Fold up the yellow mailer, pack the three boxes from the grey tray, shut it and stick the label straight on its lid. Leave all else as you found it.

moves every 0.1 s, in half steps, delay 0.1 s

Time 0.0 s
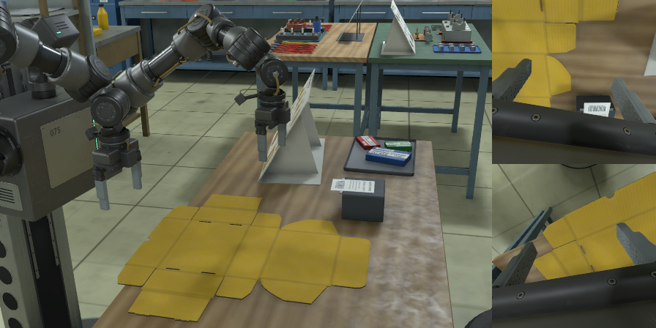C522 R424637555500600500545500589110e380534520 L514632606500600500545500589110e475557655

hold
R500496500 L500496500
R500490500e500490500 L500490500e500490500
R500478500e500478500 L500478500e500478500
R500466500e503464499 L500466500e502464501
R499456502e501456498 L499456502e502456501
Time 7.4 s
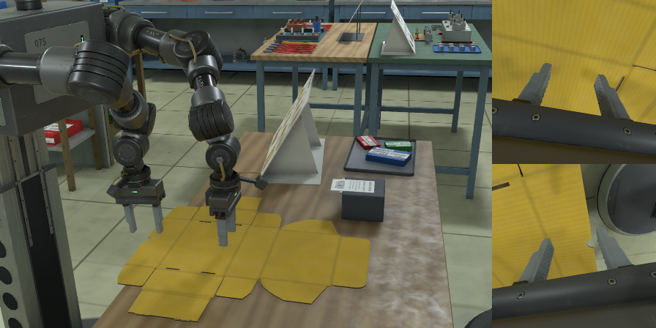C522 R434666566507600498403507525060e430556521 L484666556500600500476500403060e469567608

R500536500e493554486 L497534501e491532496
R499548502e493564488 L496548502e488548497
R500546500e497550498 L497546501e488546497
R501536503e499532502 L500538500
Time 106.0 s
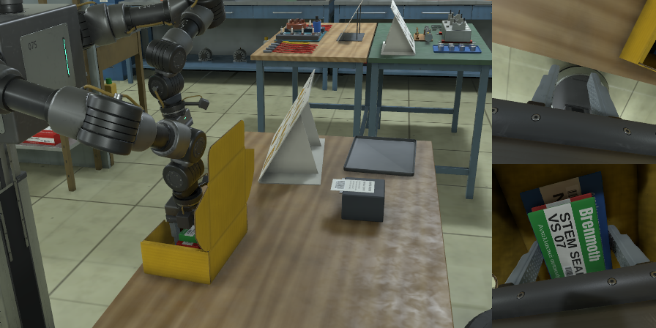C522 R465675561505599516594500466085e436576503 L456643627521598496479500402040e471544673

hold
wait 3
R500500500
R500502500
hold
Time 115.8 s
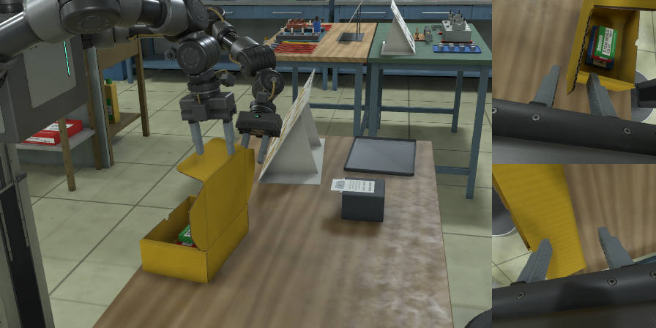C522 R480608543513599499590488459061e428521500 L500630594477571433405500532045e471557685

R491504424516538487497 L527476535506472502500
R493504428516538487500 L525496524508466503500
R492506425516538487500 L526504512509464501500
R492506422518538488500 L523510508511462502500
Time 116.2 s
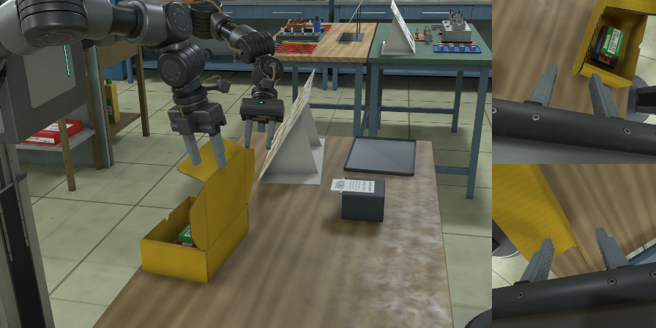C522 R478609531521598505578486439058e421523487 L505625600487573433402498518045e470555690

R490506421518538488497 L521512504509462501503
R490504421516538487500 L521514504509464501500
R491504424516538487500 L520516506509464501500
R492502425516538487500 L518514505511462502500
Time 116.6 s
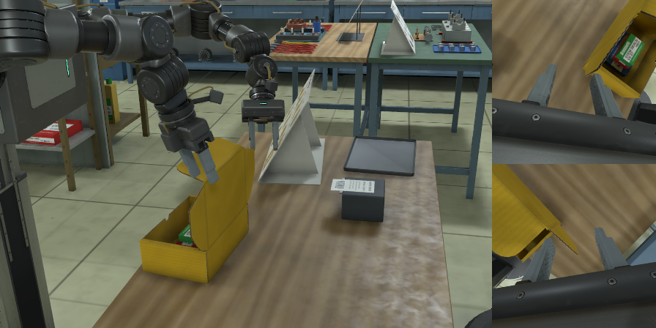C522 R476610515530595509559489420055e410529471 L509628601502577437400497493048e469556693

R493504423516538487496e435524447 L518516505511462502500
R493510423516538487500 L519516503511464502500
R495522425516538487500 L520516506509464501500
R502552439515534488500 L520514506510462499500
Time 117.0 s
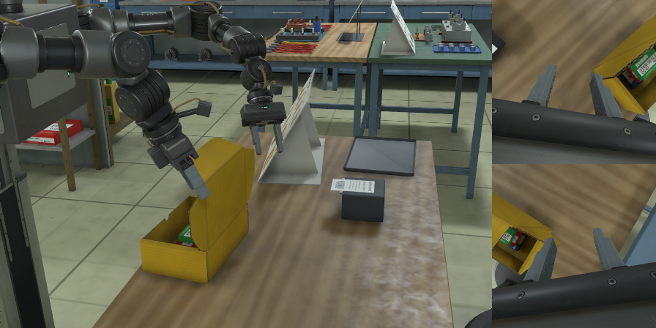C522 R475611501541591510537494407051e397534461 L513631602515581444405496469048e469557691

R510580456511526491500 L518514505510462499503
R518604483506516494500 L516514501511464502500
R524608507 L512514496509466501500e508490462
R523580534501502498500 L499512483506474502500e509490458
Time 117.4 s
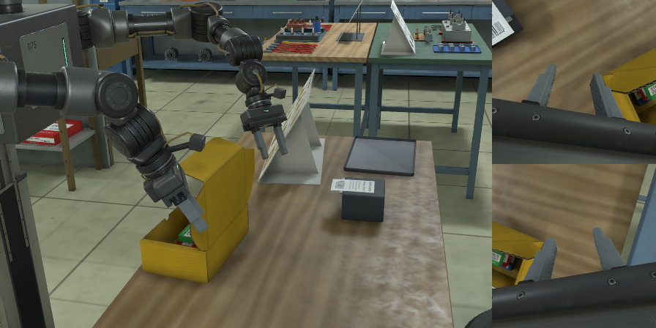C522 R476624492548587509519500402051e393545456 L516633603527585455416498446051e470558688

R516544552 L488508471504482501500e509496458
R507512543 L485504476
R502502523
hold
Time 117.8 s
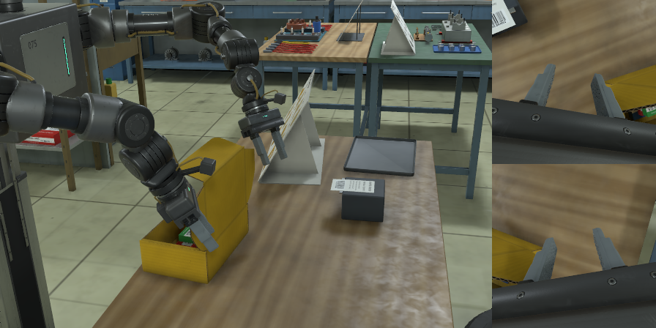C522 R480635499549587509518500402051e400550459 L515635598532586462424500435051e472557680

hold
hold
hold
hold
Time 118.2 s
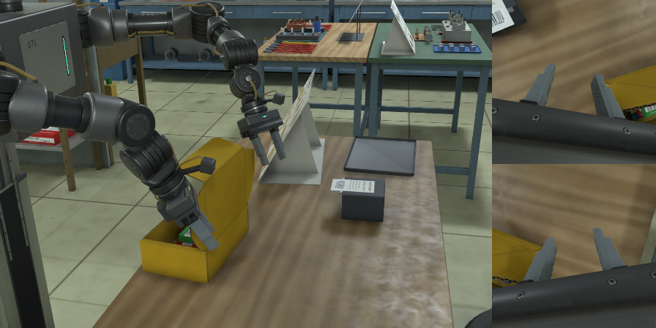C522 R480635499549587509518500402051e400550459 L515635598532587462424500435051e472557680

R499498502 L499498502
R499498502
R499498502 L500498500
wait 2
R468500512500502500500 L477500509500502500500
R438500524500506500500 L457500517500504500500
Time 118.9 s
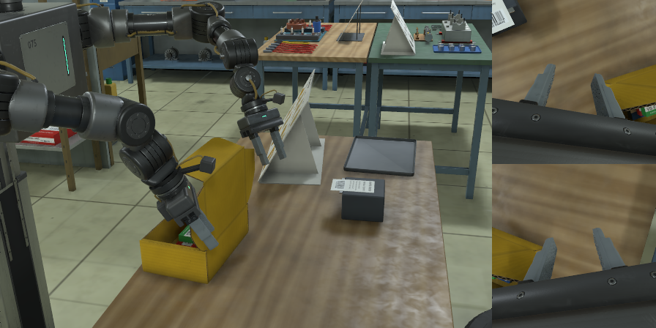C522 R480635500549587509518500402051e400550459 L515635599532586462424500435051e471557681

R432500527 L450500522500504500500
R451500520 L458500516
R465504517e491494496 L463504509
R471506519e494494498 L465506506
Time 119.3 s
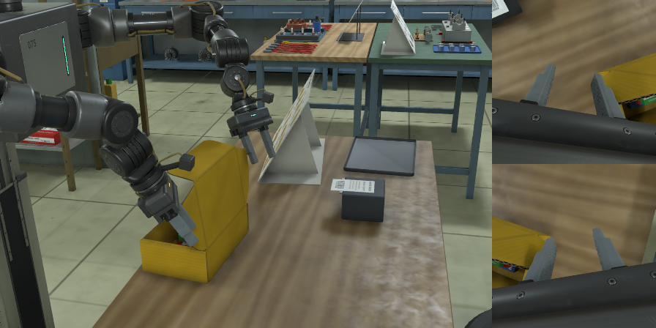C522 R469635504550586508515500401051e396551457 L507635602532586461422500437050e471557686

R475504524 L464502500
R477498528 L463498494
R481496536 L463496487
R486494539 L463496480
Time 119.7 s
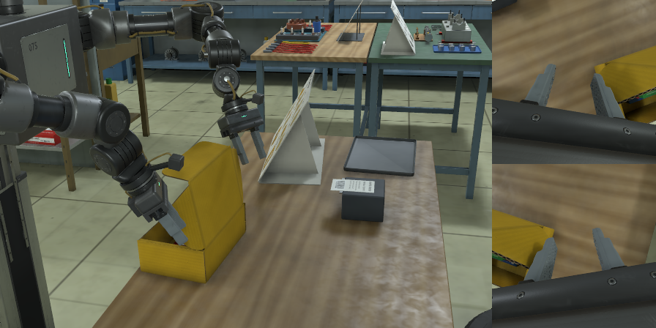C522 R464636508549587508515500401050e396550457 L500635602532587461422500437050e470557688

R491496539 L465496477
R494496542500498500500 L466496472500504500500
R501496539500484500500 L474496471500516500500
R506496535500470500500 L481496471500530500500e502492489
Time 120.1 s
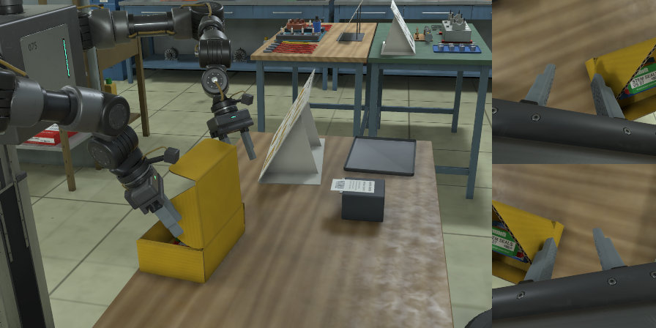C522 R462635515549587508516500401051e401549460 L494635598531587461421500438050e471557684

R511496527500460500500 L490496472500538500500
R512494525500458500500 L493494471499542502500
R514492522501458498500 L496492473499542502500
R517490521503458499500 L498490474499542502500
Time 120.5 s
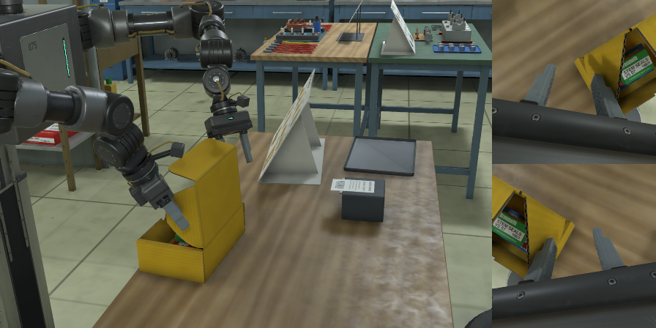C522 R463635520546587518538499407051e400550459 L492634594522587455410500457050e471556683

R517490521503458499500 L499490473498542499500
R517490521500458500500e513490509 L499490473498542499500
R516490520500458500500e515488510 L499490476500542500500
R515488517501458498500e517488514 L501490477500542500500
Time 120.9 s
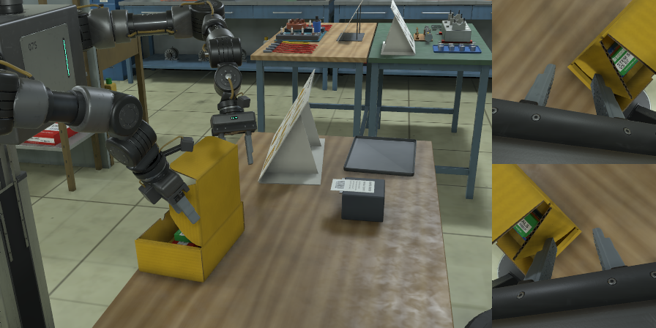C522 R467633524538587532564500424051e402549460 L492633588507587451401500487050e472554679

R514490514503458499500e513494509 L500492478499542502500
R514490514503458499500 L498490477499542502500
R511492512502458501500 L498490482499542502500
R509494511500460500500 L500492486500540500500
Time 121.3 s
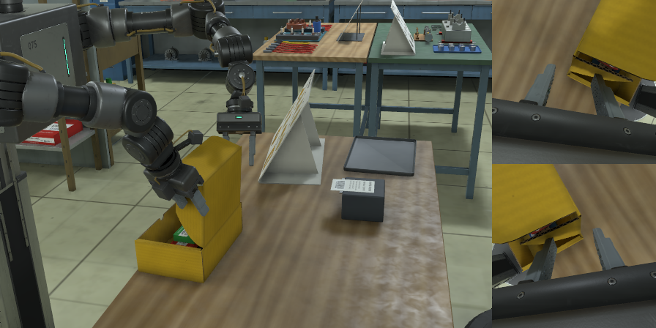C522 R470631527528586542583500445051e405548463 L492631584492587451401500515051e472552672

R509492511500460500500 L500492486500540500500
R509492511500462500500 L499492487500538500500
R507492512500464500500 L498494489500536500500
R503492509499468497495 L498494492499534497495
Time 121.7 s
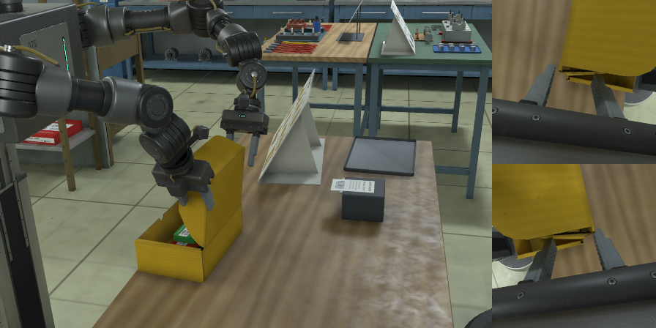C522 R471630529516587548595500468051e410546467 L492629582480587454409500540051e472549663

R494494508493478486500 L492494497494522484500
R486494507488490471500 L483496503488510471500
R476498511485498461500 L476498511485500461500
R470500513484500458500 L471498512484498458500
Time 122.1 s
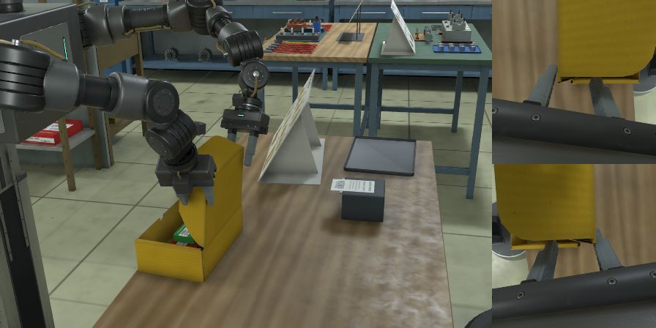C522 R470629530520587545597488481046e407545465 L490629581484587453416513552046e472547669

R467506514484500458500e464508474 L467504514484498458500
R464512514484502458500 L465512513483500460500
R463520516485502461500 L462520513484500463500
R460524517487500465500 L461524515484500466500
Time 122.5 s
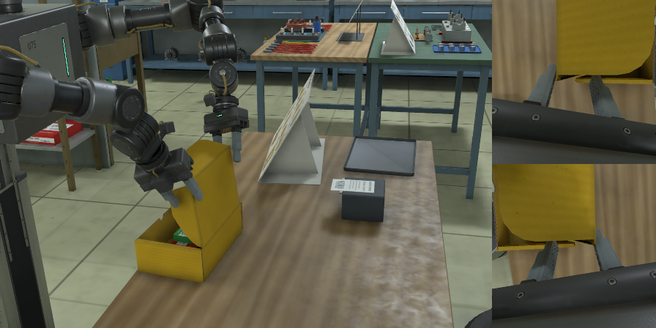C522 R464630532543583536590460484047e401548460 L484630584508583445423540549046e471550681

R463530516489500469500 L464530514487500470500
R464536514491500474500 L467534514491500474500
R470542513494500484500 L472538510494500484500
R476542511 L477540509
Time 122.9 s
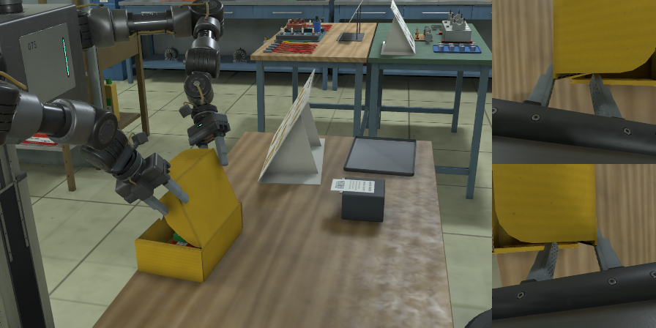C522 R458634535558576531581443487047e399555458 L478635586522576439431557546046e470557686

R481544507 L481542507
R485542504 L485538504e499528502
R491532503 L492524502
hold
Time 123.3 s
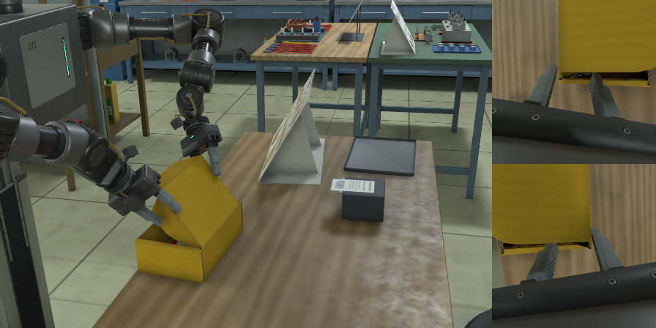C522 R454642537560574530579440488047e397565457 L473643588524575438433559545046e470564688

hold
hold
R479480491499502504509 L500500500
R461458483502504508514
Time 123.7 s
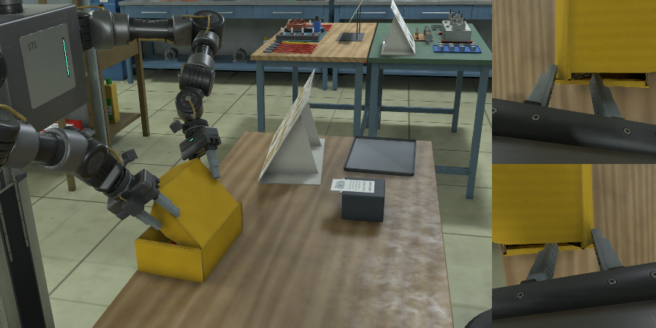C522 R453643537560574530579440488047e397565457 L473643588524575438433559545046e470565688

R456448483508508517500e485426490
R463460490511512527507e502422504
R474472495511514534500
R479478498510516535505
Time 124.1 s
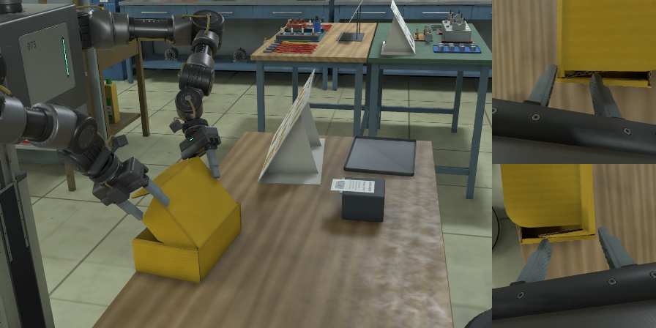C522 R445634534551580531586454480065e395551456 L473643588524574438433559545046e470565688

R483478503510516535500
R487478513511514534508
R502480537508512527500
R519482565506510521506
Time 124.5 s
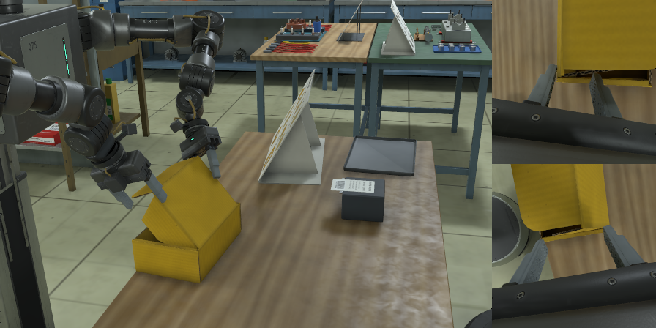C522 R443630537536587533591474469078e401542461 L473643588525574438433559545046e470565688

R535486588e597464581
R545486595502502504500e593470588
R538492569
hold
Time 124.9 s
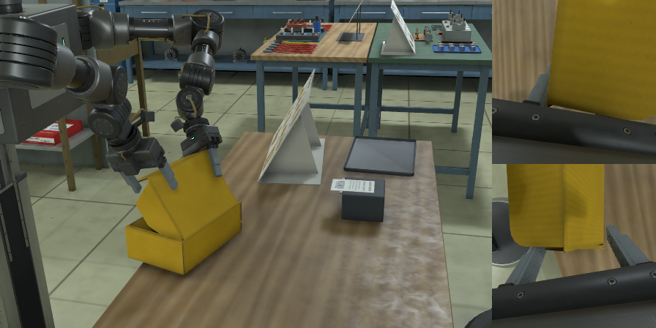C522 R448628550531589532593480468085e414537472 L474643589525574438433560544047e470564688

hold
hold
hold
R512496511
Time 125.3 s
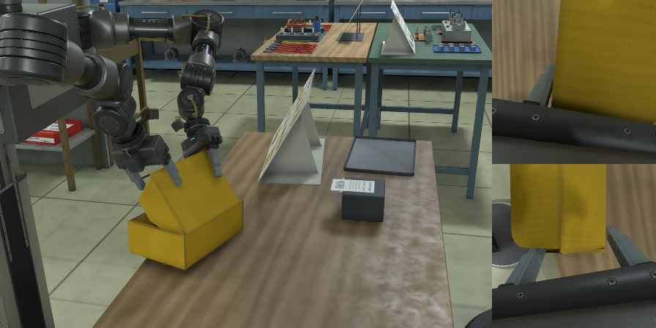C522 R448628551530590533593480469085e417536475 L474643589524574438433560545047e469564689

R509504518503510495497
R503518528503516495500
R501532539503520492496
R499536548501522491500
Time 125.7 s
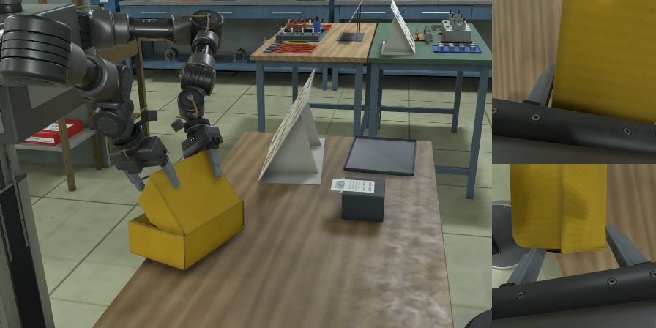C522 R447631553532590531592479466080e418537476 L474643589524574437434560545047e469565690

R503536553502524489496
R501534556504526491500
R509532547504524491494
R523518530
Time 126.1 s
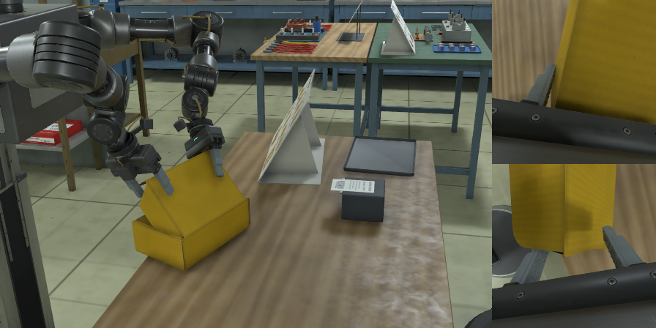C522 R443637558537589526588476458070e428542488 L476643591522572435437562547050e468566694

R503496495500498500494 L499502497502498501500
R501500498500500500500 L499504497504498501495
R500506500498504499494
hold
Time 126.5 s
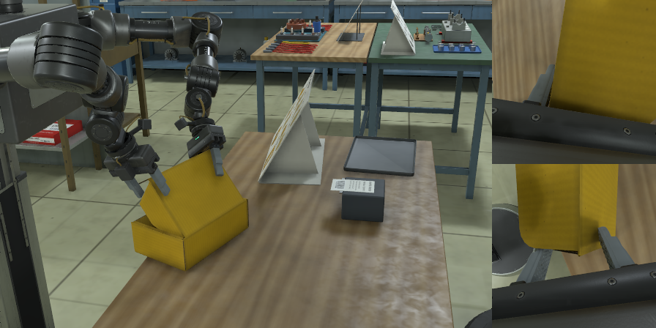C522 R443637558536590526589476460061e427542486 L475644591520572433439562548047e467567696

R501504503501504498494
R501504503
R497506501 L499498497
R492508497499502497510 L502502504501496498500
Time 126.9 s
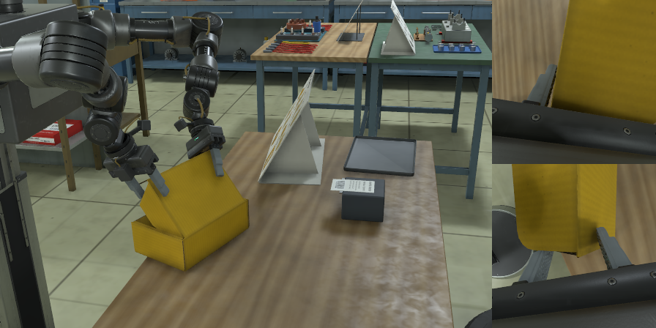C522 R443637558538589525587475459060e429542488 L476644591521572434438562548047e468566694

R484506487497504498505 L506504513497496493500
R479492474498512506500 L507510522493496488500
R483472472501518513507 L508512524493496486500
R491468484503518514500
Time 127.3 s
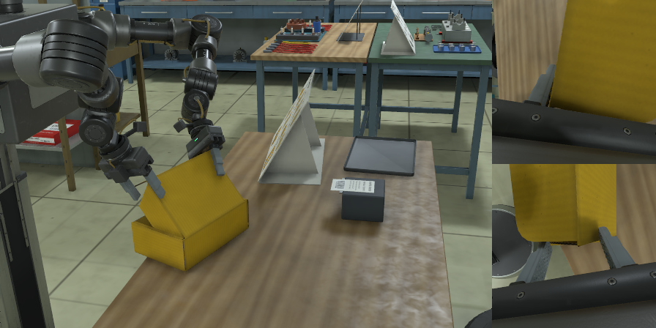C522 R440636554537590523585477453065e427539488 L477645594527568431441568544046e466571700

hold
hold
R503500499
hold
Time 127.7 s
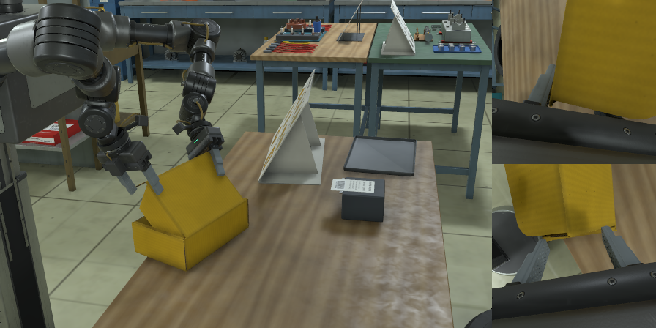C522 R439634554535591522584480449072e427535488 L477645595528567431442569543046e465572701

hold
hold
R503480509501506506512 L500500500500500500500
R507462519499510512500
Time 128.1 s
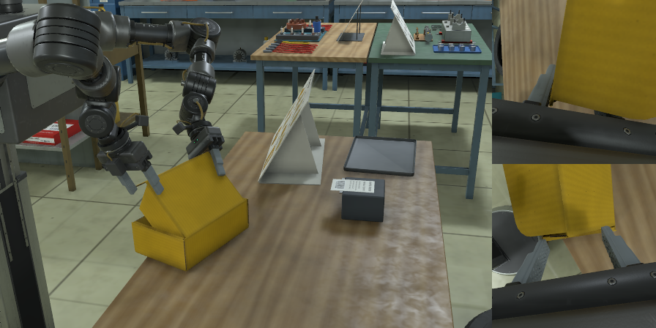C522 R439633554535591522584480449072e427535488 L477645595528567431442569543046e465572701

R512452529501512513500
R514462536501510513500
R521480540
R525494545
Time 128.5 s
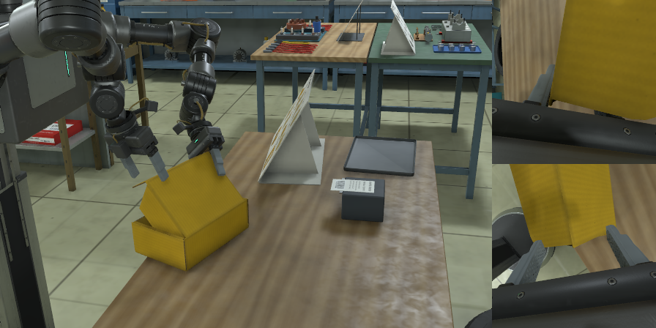C522 R442625561528594520581488443084e428525497 L477645595528567431442569543046e465572701

R528504548500502500500
R527506547e524498554
R518504531500500500500e514496536
R507500514e506498516
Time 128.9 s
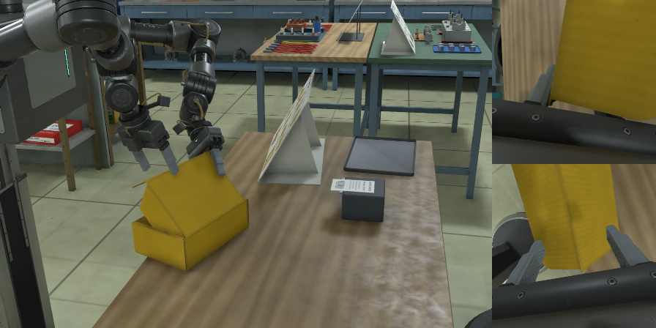C522 R447626569528594520581488442084e432525504 L477645595528567431442569543046e465572701

hold
hold
hold
R501522498503500492495 L501500506
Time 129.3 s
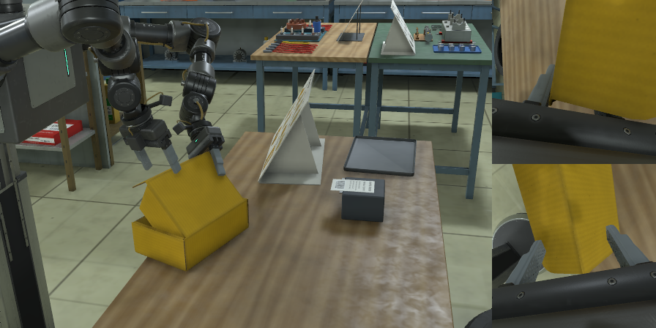C522 R447626569528594520581488443084e433524506 L477645595528567431442569543046e465572701

R501542498504500486500 L505500511
R501558496505498482494 L510500514
R502554497505498482494 L513500516
R509536494 L521496530
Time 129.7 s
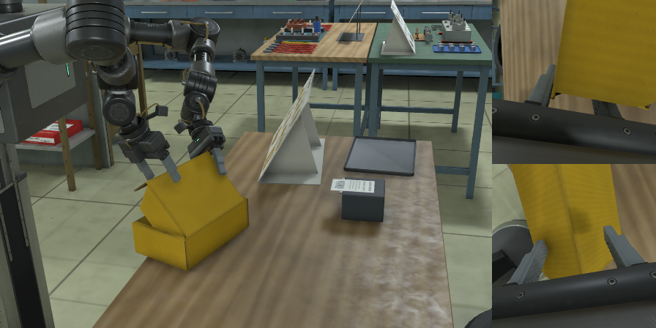C522 R448635569537590523580482443073e436536504 L478645597528567431442569543045e464571703

R513516492500500493494 L527490547500500500503
R506512494494500491500 L524476564501500503500
R492522504488500482500 L514468569504500508508
R485532512484500480500e540512613 L490476555511500517500
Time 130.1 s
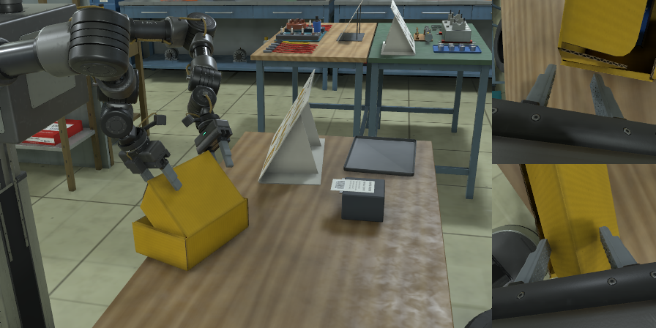C522 R448639568543588521578475443068e438540507 L482642608527568432441568544053e460567713

R484534513486500478494e539512636 L467494536516500527505
R488534511486500481500e530524628 L451508520519500532500
R488536507488500485500e523542616 L446512512521500533506
R491538506490500486500e516550614 L443512510521502533500
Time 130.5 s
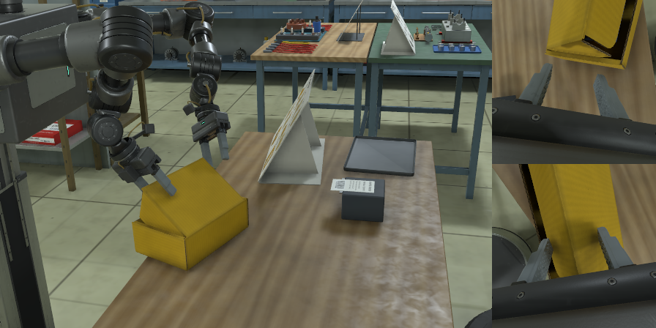C522 R446645570554583513574460446063e444544531 L475642613513579440430550550064e461559711

R494536506492500487494e507540615 L446510509519502532500
R498526503494500491500e501526585 L464508507514500522500
Re499510540
R500504500500500500494
